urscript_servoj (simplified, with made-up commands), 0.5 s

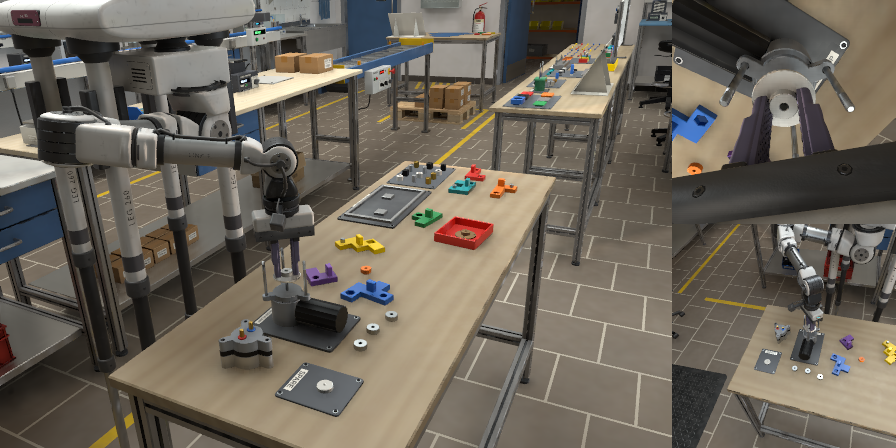R joints 82 101 -92 133 97 -81 -93, 578 -92 117, 0 -1 -100, -59 -80 1, 23. Torso joints 666. Base. Camera 1315 -788 628, -60 70 -39, 76 64 -4
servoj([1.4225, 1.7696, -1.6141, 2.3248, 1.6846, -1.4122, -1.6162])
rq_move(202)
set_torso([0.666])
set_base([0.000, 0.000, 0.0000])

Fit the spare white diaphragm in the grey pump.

servoj([1.4200, 1.7572, -1.6375, 2.3301, 1.6586, -1.4034, -1.6086])
rq_move(213)
